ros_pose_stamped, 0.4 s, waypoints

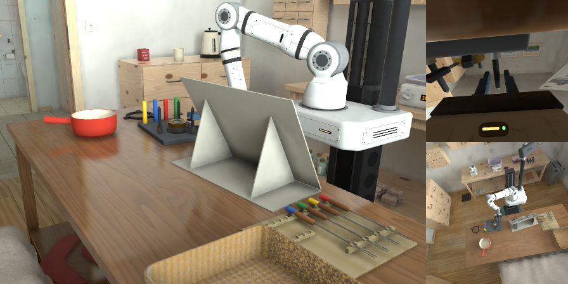R 403 -304 86, 99 -7 8, 7 100 0, 30. Base. Camera 1126 914 449, -53 -79 -31, -83 55 1
pose: {position: {x: 0.4032, y: -0.3040, z: 0.0857}, orientation: {x: 0.023, y: 0.677, z: -0.027, w: 0.735}}
gripper: {position: 0.0299}
base: {forward: 0.0000, left: 0.0000, turn_left: 0.000}

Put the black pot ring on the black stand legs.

pose: {position: {x: 0.3764, y: -0.3091, z: 0.1035}, orientation: {x: -0.003, y: 0.686, z: -0.018, w: 0.727}}
gripper: {position: 0.0339}
base: {forward: 0.0002, left: 0.0000, turn_left: 0.000}
